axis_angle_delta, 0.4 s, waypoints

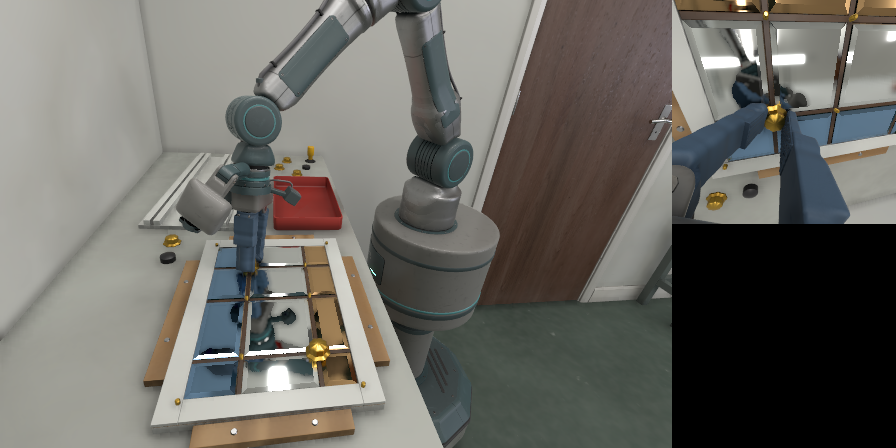R 493 279 33, 7 19 -98, 31 93 20, 22. Base. Camera 440 808 405, -17 -86 -48, -99 15 8

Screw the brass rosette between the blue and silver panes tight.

position: 0.4 -0.1 0.0; rotation: 0.02 0.00 -1.00 26.7; gripper: 0.0
base: 0.0 0.0 0.0
